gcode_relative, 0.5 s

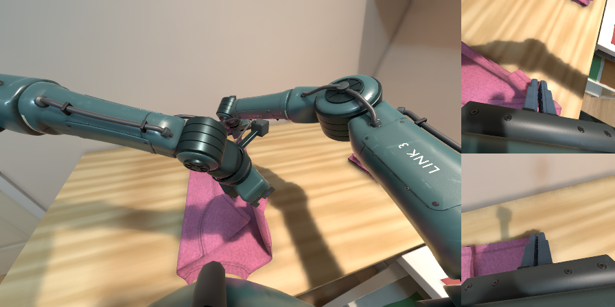R 699 -93 831, 57 -23 -79, 0 -96 28, 3. L 350 -106 905, 21 -57 -79, -93 -37 2, 4. Base. Camera 115 -8 1204, 78 -7 -63, -9 -100 0

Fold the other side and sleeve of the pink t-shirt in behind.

T1 G91 G1 X0.2 Y11.4 Z-3.5 A-4.9 B-0.1 C0.0 S0.0
T2 G91 G1 X-1.9 Y34.6 Z-23.0 A-1.6 B-0.9 C-5.6 S6.3
